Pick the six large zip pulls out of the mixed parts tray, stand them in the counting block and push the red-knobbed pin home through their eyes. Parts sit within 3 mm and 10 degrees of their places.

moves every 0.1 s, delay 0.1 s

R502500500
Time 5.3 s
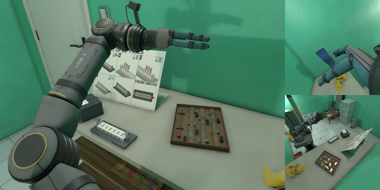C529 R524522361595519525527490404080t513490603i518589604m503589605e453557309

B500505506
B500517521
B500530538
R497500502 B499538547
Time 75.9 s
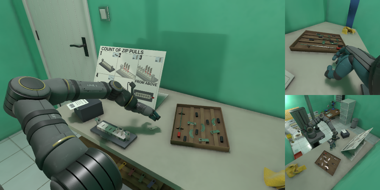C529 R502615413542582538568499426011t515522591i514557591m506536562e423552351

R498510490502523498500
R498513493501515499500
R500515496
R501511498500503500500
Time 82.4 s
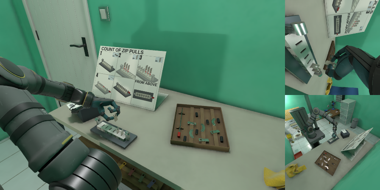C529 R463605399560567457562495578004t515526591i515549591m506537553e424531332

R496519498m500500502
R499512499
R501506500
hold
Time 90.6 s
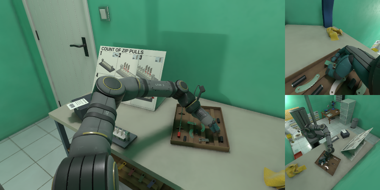C529 R563618395559580511520499402004t515526590i515549592m505537557e467560372

hold
R496488500
R491476501498498500500
R483465501491491502500
R477463501482483504500
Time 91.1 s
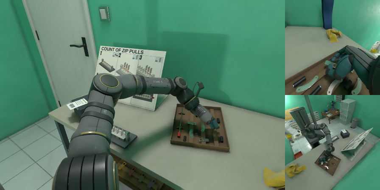C529 R560611395558581510523496403004t515526590i515549592m505537556e464556370

R471464500476479506500t500504499m500500499
R468468500474478506500i501496498m500500498
R465474502473478507500t501505498i501495498
R464478503472478507500t501506497m500500498
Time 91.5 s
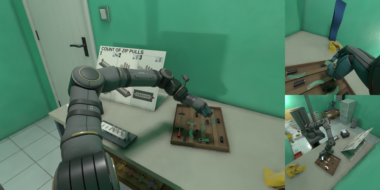C529 R548599395551586499550469419004t515526591i515549592m505537555e451549366

R461482503472479507500t501507497i501494497m500501498
R458484503472479507500i501493496
R455487504473479507500
R453489505473479508500t500508496
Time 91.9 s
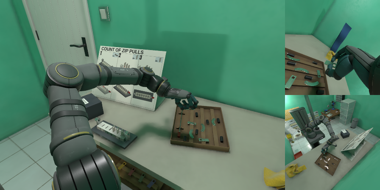C529 R533593395548586482572450451005t516526591i515549592m505538553e439544358

R449492506473479508500
R446494507474478509500
R442497508474478509500
R439499509475477510500
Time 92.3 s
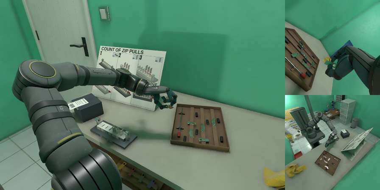C529 R512590396547581466585447492005t515526591i515549592m505538553e430538348

R436502510476476510500
R434505510478475511500
R433509510479475510500
R434512510480474510500
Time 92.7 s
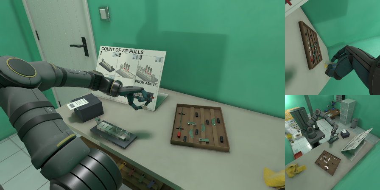C529 R488592399551575458586461534005t515526591i515549592m505538553e426533337

R439516510480474509500
R444520509480474509500
R454523508480476508500
R462525506482479507500
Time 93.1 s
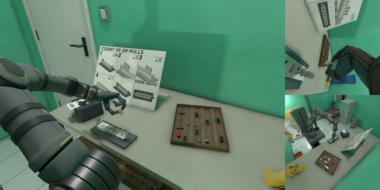C529 R466599401558569457571482568005t515526591i515549592m505538553e424531332

R473526504486484505500
R480526502490489504500
R488523501t500507497i501494497
R494519501t501505498i501496498
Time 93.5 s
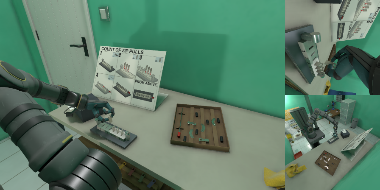C529 R458607402563565457560496580005t515526591i515549592m505538553e423533333

R498512501t501504498m500500501
R500505500500500500500t500504498
Rm500499502
hold
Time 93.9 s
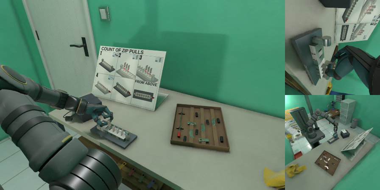C529 R457611402563565457559497580005t516526591i515549592m505538554e421536335

R502500500
hold
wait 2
R502503500499499504500
R503507500499499507500
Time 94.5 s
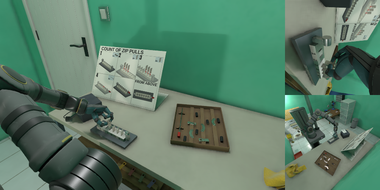C529 R457611402563565457559497581004t515526591i515549592m505537555e422535335

R503510500499499506500
R501510500
R500509500
R501507500
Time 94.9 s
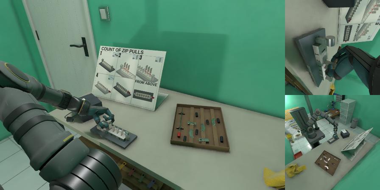C529 R457615402559568456558501581004t515526591i516549592m505537555e422535336

R502505500
hold
R501500500
hold
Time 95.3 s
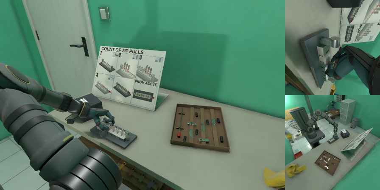C529 R457617402559568456558501581004t515526591i516549592m505537555e422536336

hold
R501499500t500502499i500498499
R501498500t501500500i500499500
R501496500t500499500i500501500
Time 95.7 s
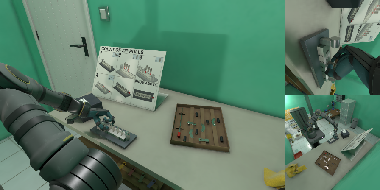C529 R457617402559568456558501581004t515526591i515549592m505537555e422536336

R501493500t500498500i500502500
R501488500t500497500i500503500
R501483500t499496500i499507500m500500503
R501481500t499498500m500500505
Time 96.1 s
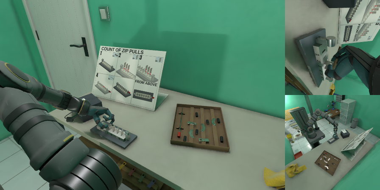C529 R457613402559568456558501581008t516523591i515552592m505537555e423534335

R501483500m500500505
R501489500m500500504
Rm500500503
hold
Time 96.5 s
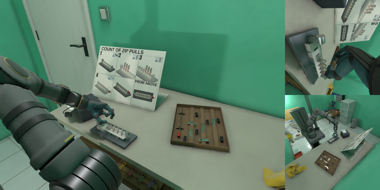C529 R457608402559568456558501581011t515523591i514557592m505537561e425532334

hold
R506489499501501500500t499497500i499502500
R512478497503504499500t499492501i499508500e503492492
R520471495509512496500t498488501i498513500e501493492
R525471494515520492500t499484506i499517506
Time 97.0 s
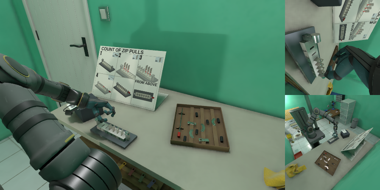C529 R460603401558569456561499579018t514518591i514561592m505537562e426529332

R530474493519525490500t499484511i499517513
R532478491520527490500t501484512i500515512
R534482489520529490500t502489508
R534484488519529490500t500495503
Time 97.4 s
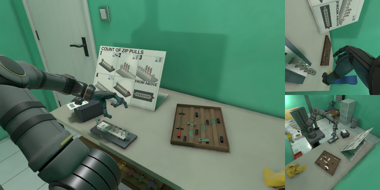C529 R470594399552574456581475553048t513499603i512583605m505537562e425531333

R535486488519529490500t499498500
R536488487519529490500t498499500
R537491486519529489500t499499500
R538493486518529489500
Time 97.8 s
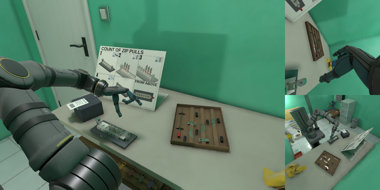C529 R483590395544579458589457511052t513495604i513584605m505537562e425534338

R539494486518529489500
R541495486518529489500
R543497486519529488500
R545499486519528487500
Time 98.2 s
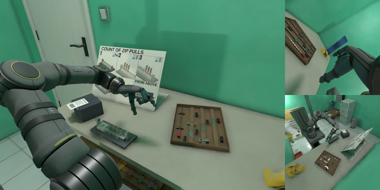C529 R497588391540584462579448467052t513495604i513584605m505537562e428539347

R547501486519528487500
R549503487519527486500
R551506488520526485500
R553510488520525484500
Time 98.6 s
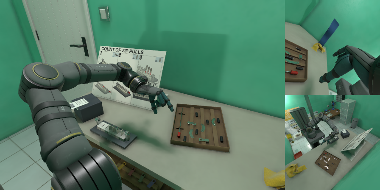C529 R515588387541586469551451430052t513495604i513584605m505537562e436545357

R553515489521524484500
R551519490522523484500
R546524492522523485500
R541528494522523486500
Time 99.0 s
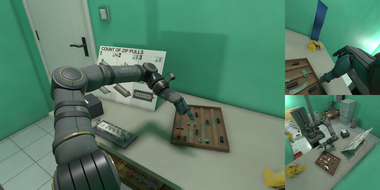C529 R534594384550584479517467407052t513495604i513584605m505537562e449551366

R533530496521522487500
R527531497519520489500
R520530498515516492500
R515529498511511495500
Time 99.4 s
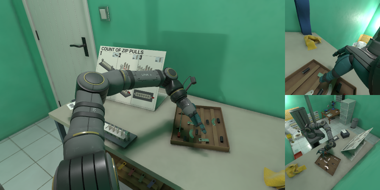C529 R545604384557581485490489401052t513495604i513584605m505537562e458556370

R510525499506506497500
R506520499
R503512500
hold
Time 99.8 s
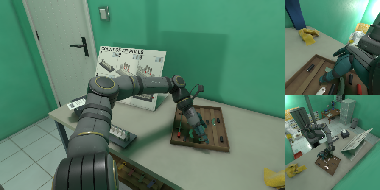C529 R550615384559580487479500402052t513495604i513584605m505537562e464561372

hold
hold
R500498505504497500500
R499496511508494499500
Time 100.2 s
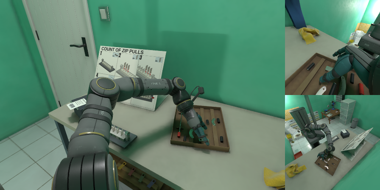C529 R550615384559580489480501402052t513495604i513584605m505537562e463561371

R498495515510492498500
R497496516510493498500
R498501512508495499500
R499505507505497499500
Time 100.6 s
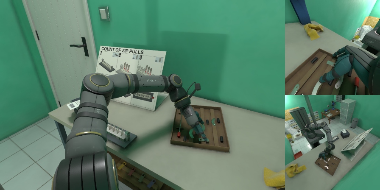C529 R548614390561579504488513402052t513495604i513584605m505537562e459557370

R500509503502498500500
R501511501
R501509500
R501506499
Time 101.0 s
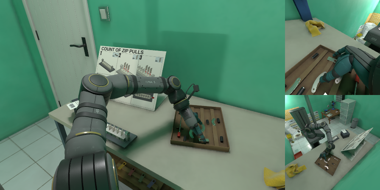C529 R548618391561579506490515402052t513495604i513584605m505537562e459558370

R501502500
R501501501
R502500505
R503500508
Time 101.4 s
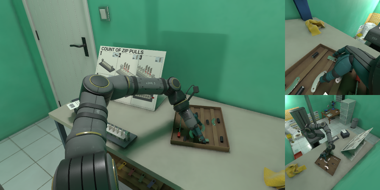C529 R548618392561579506490515402053t513495604i513585605m505537562e459558371

R504500510
R503500509
R503500508i499498500
R503500507
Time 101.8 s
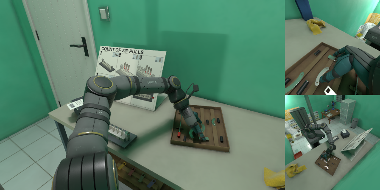C529 R549618395561579506490515402053t513495604i513585605m505537562e462560371

R502500505
R501498502
R501491500
R501484498
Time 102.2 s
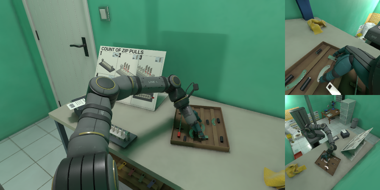C529 R549617397560579506490515402052t513495604i512583605m505537562e463560371

R500486498
R500493498i500501500
hold
hold
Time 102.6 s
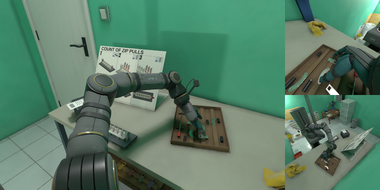C529 R549614396561579506490515402052t513495604i512584605m505537562e462558371

Ri501500500
Rt500502500i500497500
R501501496498500500500t500506496i500491492
R502502491495500500500t500510491i500487487
R502504487492500501500t500512487i501489487
R502504486491500501500t500510489i501491492
R502504487492500501500t501511493i501490497
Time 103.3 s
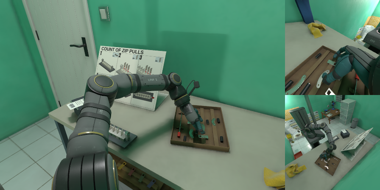C529 R550615393560580501490508401033t513507595i513569593m505537562e462560371

R502504489494500501500t501510497i501490499
R501506492496500501500i501495500
R501509495497500500500t500503499i500495500
R501508497t500505500i500497500
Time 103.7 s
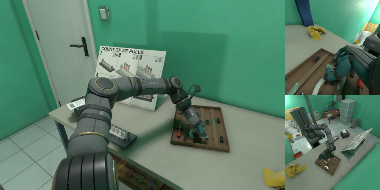C529 R550616389560580495490501400019t514517591i514560591m505537562e463561372

R501506499t499498500i500498500
Rt500501499i501495498m500500499
Rt500502500i500499500m500500501
Rt501504500
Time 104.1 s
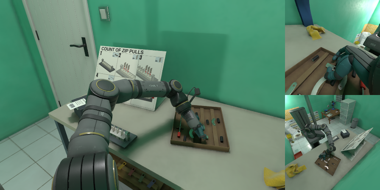C529 R551619389560580494490500400015t513518590i515556591m505537562e463563372

Rt501501501i500500501m500500501
Rt500502499i500497499m500500499
R500501499t500501500i500501500m500500499
R499506500500502501500i500501500m501500500
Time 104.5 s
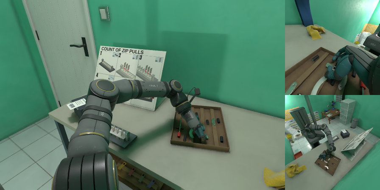C529 R551619389560580494490500400011t514522590i515555591m505537562e463563372

R499511501500505501500m500500501
R500512501
R500510500
hold
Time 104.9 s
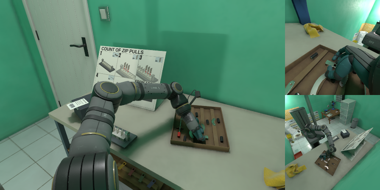C529 R550623389559580491486500401011t514522590i515556591m505537563e465565372

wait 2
Rt500503500i500498500
Rt500505500i500496500
hold
Ri500496501
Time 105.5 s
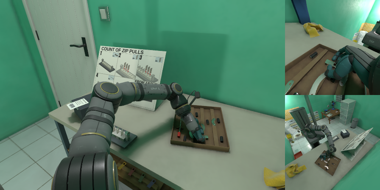C529 R550623389559580491486500401008t515524590i515554591m505537563e465565372

Ri500496501
Rt499502500i500496501
Ri500495500
R501500500t499502500
R501497501t499499499i500499499
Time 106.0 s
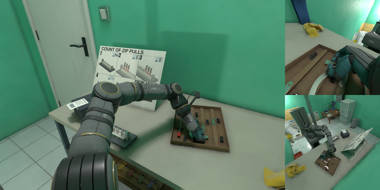C529 R550623389559580491486500401004t515527591i515551592m505536563e465565372

R501490501t500502498i501497498m500500498e499497500
R501485500t501504497i501495497m500500497e496496499
R501487499t501503499i501497499
Ri500497499m500500497
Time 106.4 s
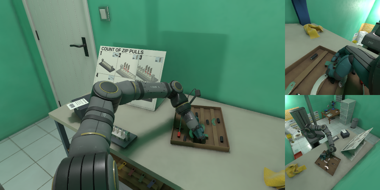C529 R550619389559580491486500401004t515527590i515550591m505537560e464564372

Rm500500497
hold
Rm500500497
R500498500
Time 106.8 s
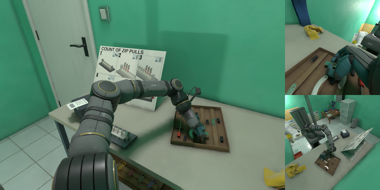C529 R550618389559580491486500401004t515527590i515550592m505537557e464564372

R496488501
R491475502499498501500
R484462501494491503500
R478456500488483506500
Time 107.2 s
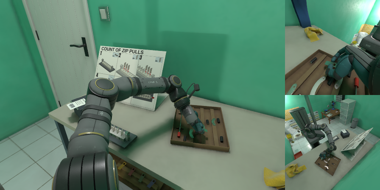C529 R547611389559581492490497401004t515527590i515550592m505537556e460560371

R470460502483477509500
R464469505480475511500t500504498i501496498m500501499
R458480509479474512500t500505498i501495498
R455488511480473513500t500506498m500501498
